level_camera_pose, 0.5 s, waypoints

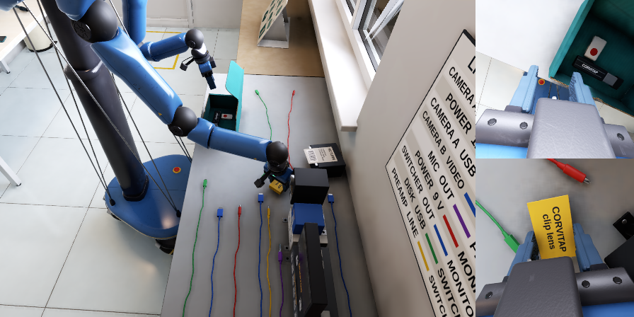R 166 945 701, 16 97 20, 77 0 -64, 51. L -111 838 1186, 25 97 5, 19 0 -98, 47. Base. Camera 1720, 1 75 66, 100 -1 0
R541736425516597520577500436051 L472709547525597505519500402047 B500500500

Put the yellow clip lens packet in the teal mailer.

R542726424516597520577500436049
